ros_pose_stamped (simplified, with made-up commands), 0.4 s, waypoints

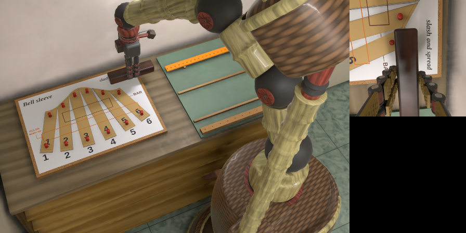R 686 57 105, 7 -3 -100, 95 -31 8, 39. Base. Camera -182 636 1291, 42 -39 -82, -66 -75 3
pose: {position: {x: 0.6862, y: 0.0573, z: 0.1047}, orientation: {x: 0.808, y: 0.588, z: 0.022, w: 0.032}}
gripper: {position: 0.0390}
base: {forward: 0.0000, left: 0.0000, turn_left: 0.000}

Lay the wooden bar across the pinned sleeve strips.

pose: {position: {x: 0.6918, y: 0.2203, z: 0.0991}, orientation: {x: 0.806, y: 0.591, z: 0.021, w: 0.026}}
gripper: {position: 0.0311}
base: {forward: 0.0001, left: 0.0001, turn_left: 0.000}
